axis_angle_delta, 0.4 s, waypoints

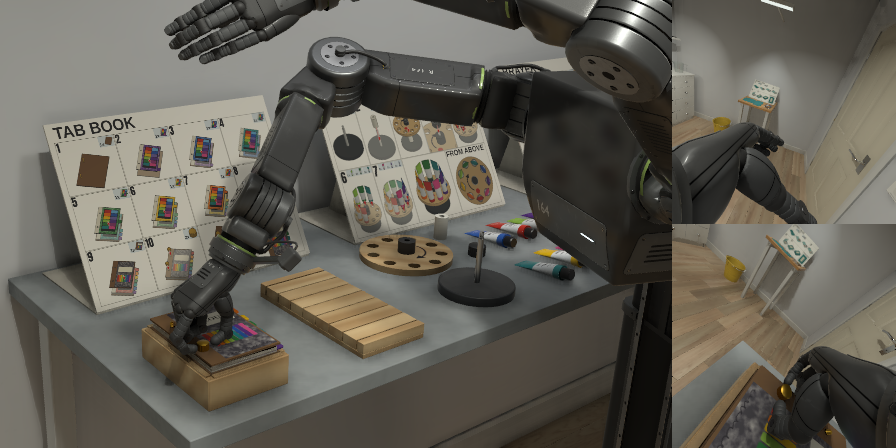R 611 -45 60, -2 -1 -100, 93 36 -2, 11, tips 13 23 91, 14 56 91, 5 37 55, -8 34 50, -18 33 45. L 627 47 490, 66 -54 -53, -63 -77 0, 81, tips 13 10 103, 18 -89 104, 3 -90 105, -11 -90 102, -24 -88 86. Base. Camera 791 1031 643, -29 -89 -35, -95 30 4

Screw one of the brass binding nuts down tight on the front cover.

right position: 0.3 0.0 0.0; rotation: 0.08 -0.06 1.00 12.3; gripper: 0.6; thumb: 0.2 0.0 0.0; index: 0.1 -0.8 0.0; middle: 0.0 0.0 0.8; ring: 0.0 0.0 0.6; little: 0.0 -0.1 0.5
left position: 0.0 0.1 0.0
base: 0.0 0.0 0.0
